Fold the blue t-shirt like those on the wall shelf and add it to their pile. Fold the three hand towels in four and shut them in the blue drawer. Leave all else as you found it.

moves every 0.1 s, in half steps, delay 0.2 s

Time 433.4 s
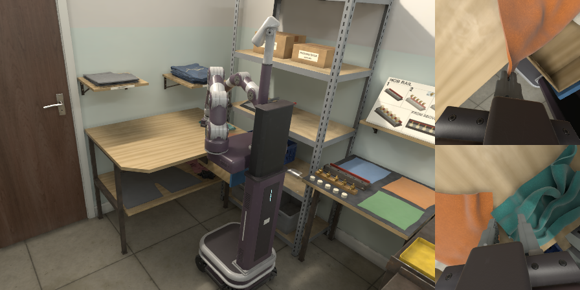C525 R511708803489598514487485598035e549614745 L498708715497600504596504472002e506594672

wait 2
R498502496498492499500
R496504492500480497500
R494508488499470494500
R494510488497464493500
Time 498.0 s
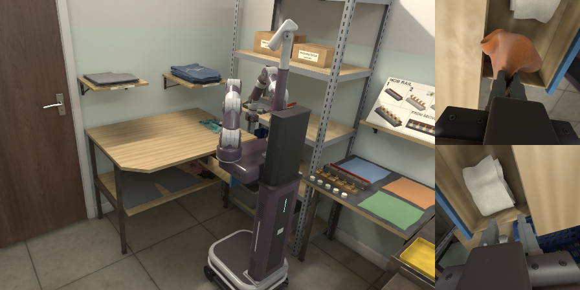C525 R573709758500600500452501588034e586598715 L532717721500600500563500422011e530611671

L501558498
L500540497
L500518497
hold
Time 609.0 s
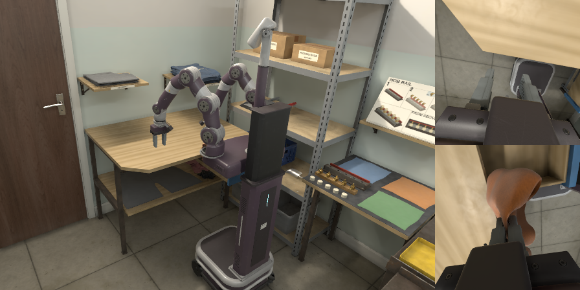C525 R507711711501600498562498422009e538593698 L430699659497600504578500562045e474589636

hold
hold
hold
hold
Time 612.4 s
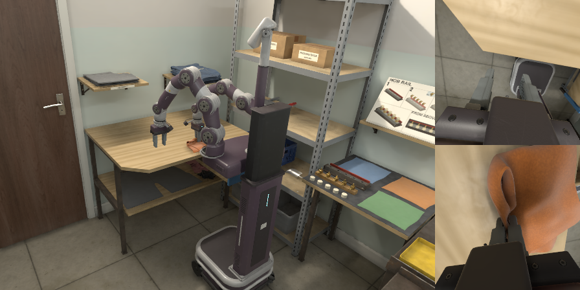C525 R482726743507599492562490422009e521622719 L430699659497600504578500562045e474589636

B501500500
B509500499
B520500499
B526500499
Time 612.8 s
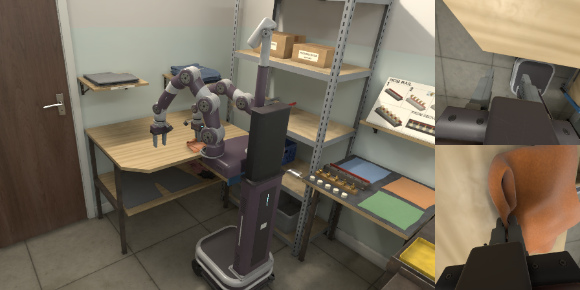C525 R482726743507599492562490422009e520622720 L430698659497600504578500562045e473589637

B521500499
hold
hold
hold
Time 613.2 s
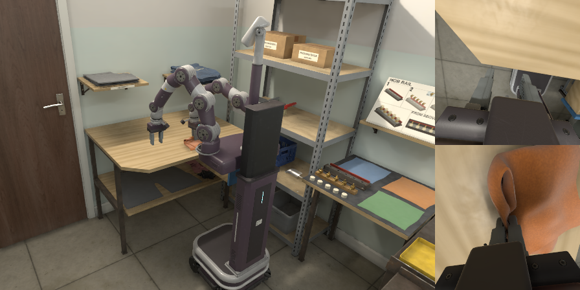C525 R476727751507599491562488422009e515622726 L423699668498600503578500562045e468589644

hold
hold
hold
hold
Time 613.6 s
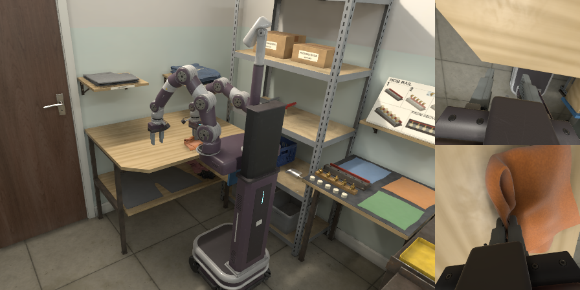C525 R477726750507599492562490422009e515622726 L425699666497600504578500562045e468589643

hold
hold
hold
R500502500498500499500
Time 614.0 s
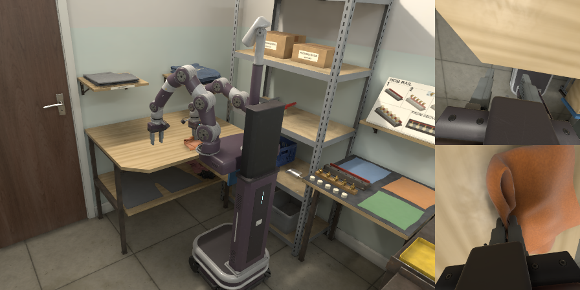C525 R477726750507599492562490422009e515622726 L425698666497600504578500562045e469589643

R500504500497500498500
R500504500497500498500
R499502502497502498510
R498500503
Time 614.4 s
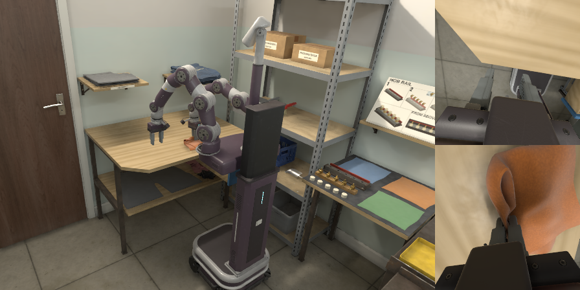C525 R477727750508599491562488423009e515623726 L424699666497600504578500562045e468589643

R498500503497500500513
R497498505499500502500
R497498505502500501511
R497496508
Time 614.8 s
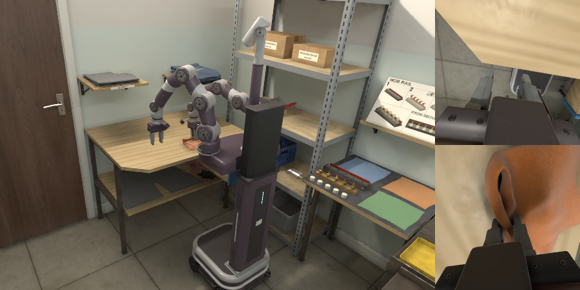C525 R476727751508599489562486422022e514625727 L424699666497600504578500562045e468589643

R497496508502500501510
R497494508
R497490505502500501503
R498478503505500503500
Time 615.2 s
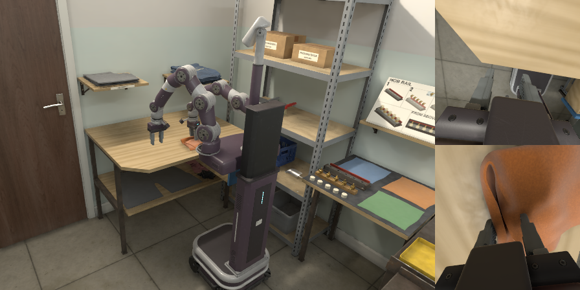C525 R475727753508599490562487422043e514626728 L424699666497600504578500562045e469589643

R500464503507500505500
R504454501507500507500
R507450500507496507500
R517454504507488505500
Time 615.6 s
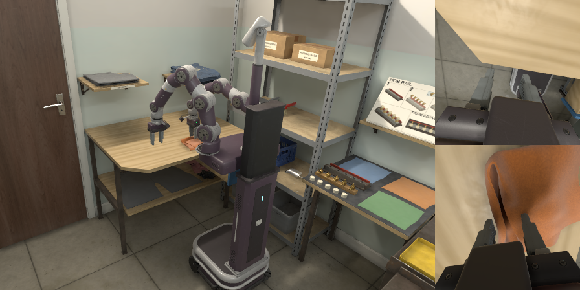C525 R474721753505600494562492422046e516620726 L424699666497600504578500562045e469589643

R531462508505480503500
R543472511503472502500
R550478513503466502500
R551478514502464501500
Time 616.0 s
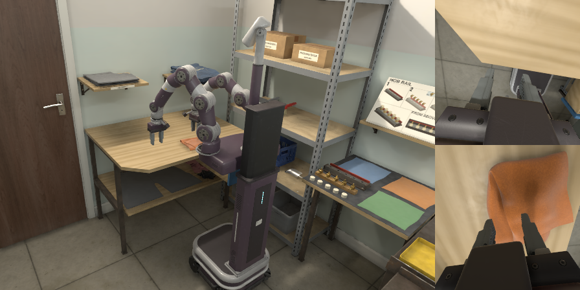C525 R480713755502600498572498431046e522611724 L424699666497600504578500562045e468589643

R554478514502464501500
R552478513502464501500
R552478513503464502500
R552478513502464501500
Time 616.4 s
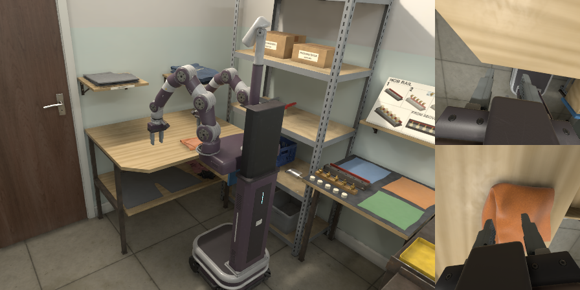C525 R490709758500600500588500452046e529604724 L424699666497600504578500562045e468589643

R552478513502464501500
R553480516503464500500
R553480516503464500500
R554486514500464500500
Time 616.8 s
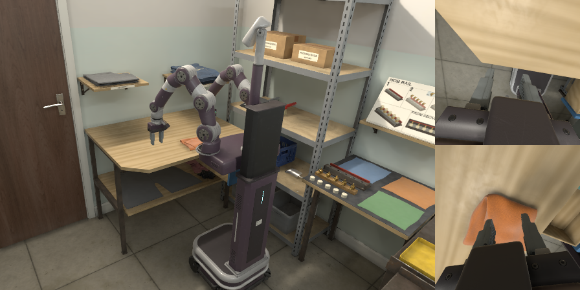C525 R501704761498600502597502477046e537598724 L425699666497600504578500562045e468589643

R554492514500464500500
R554496514501464498500
R554498517500464497500
R554498517500464497500
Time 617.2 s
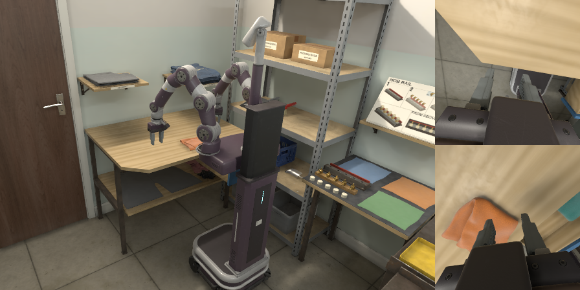C525 R512702764497600502600502504046e543595725 L425699666497600504578500562045e468589643

R556498515500464497500
R556498515500464497500
R556498515500464497500
R554500514498464499500
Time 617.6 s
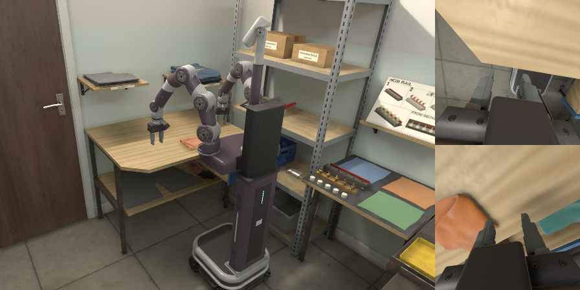C525 R523702768498600501595501530046e549594727 L425699666497600504578500562045e468589643

R554500514498464499500
R556498515500464497500
R551498514501466498500
R533498509501478498500
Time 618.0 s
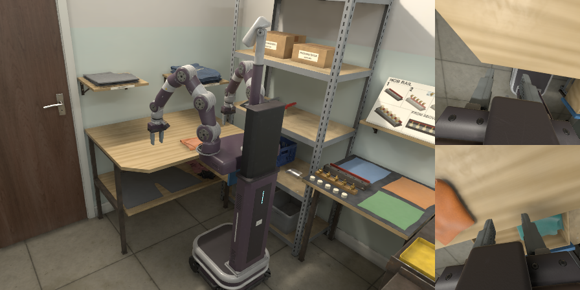C525 R534702771499600500584501554046e555594729 L425699666497600504578500562045e468589643

hold
hold
hold
hold
